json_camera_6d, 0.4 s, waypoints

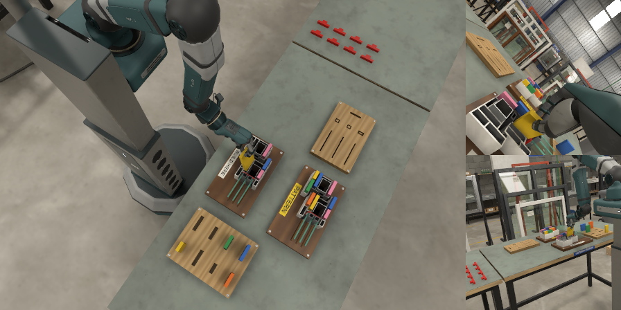R 41 -15 1024, 22 59 78, 83 30 -47, 6, tips 16 35 125, 22 56 126, 4 56 126. Base. Camera 1960, 2 -33 -94
{"arm": {"position": [0.041, -0.015, 1.024], "rotation": [0.513, -0.749, 0.419, 0.828, 0.305, -0.470], "gripper": 0.006, "thumb": [0.016, 0.035, 0.125], "index": [0.022, 0.056, 0.126], "middle": [0.004, 0.056, 0.126]}, "base": [0.000, 0.000, 0.000]}

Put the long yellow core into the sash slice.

{"arm": {"position": [0.039, -0.013, 1.032], "rotation": [0.512, -0.748, 0.422, 0.831, 0.308, -0.463], "gripper": 0.000, "thumb": [0.017, 0.049, 0.120], "index": [0.021, 0.048, 0.123], "middle": [0.004, 0.051, 0.124]}, "base": [0.000, 0.000, 0.000]}
